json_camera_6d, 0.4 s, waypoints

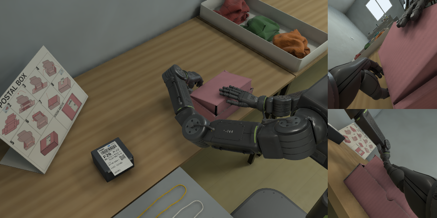R 286 -8 1365, -52 34 78, -72 -67 -18, 25, tips 46 87 62, 23 121 81, 4 128 86, -15 122 82, -34 105 69. L 139 -89 1443, 14 55 82, -71 64 -31, 35, tips 13 -15 104, 18 -63 105, 4 -63 105, -11 -64 102, -23 -65 92. Base. Camera 1076, 1 -67 -74
{"right": {"position": [0.286, -0.008, 1.365], "rotation": [-0.460, 0.657, -0.597, -0.719, -0.671, -0.184], "gripper": 0.025, "thumb": [0.046, 0.087, 0.062], "index": [0.023, 0.121, 0.081], "middle": [0.004, 0.128, 0.086], "ring": [-0.015, 0.122, 0.082], "little": [-0.034, 0.105, 0.069]}, "left": {"position": [0.139, -0.089, 1.443], "rotation": [0.695, 0.536, -0.479, -0.705, 0.640, -0.306], "gripper": 0.035, "thumb": [0.013, -0.015, 0.104], "index": [0.018, -0.063, 0.105], "middle": [0.004, -0.063, 0.105], "ring": [-0.011, -0.064, 0.102], "little": [-0.023, -0.065, 0.092]}, "base": [0.000, 0.000, 0.000]}

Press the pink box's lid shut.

{"right": {"position": [0.294, 0.021, 1.385], "rotation": [-0.460, 0.655, -0.599, -0.770, -0.630, -0.098], "gripper": 0.025, "thumb": [0.046, 0.088, 0.062], "index": [0.023, 0.121, 0.081], "middle": [0.003, 0.128, 0.086], "ring": [-0.015, 0.122, 0.082], "little": [-0.034, 0.103, 0.071]}, "left": {"position": [0.140, -0.089, 1.443], "rotation": [0.694, 0.537, -0.479, -0.706, 0.639, -0.306], "gripper": 0.035, "thumb": [0.013, -0.015, 0.104], "index": [0.018, -0.064, 0.105], "middle": [0.004, -0.063, 0.105], "ring": [-0.011, -0.064, 0.102], "little": [-0.023, -0.065, 0.092]}, "base": [0.000, 0.000, 0.000]}
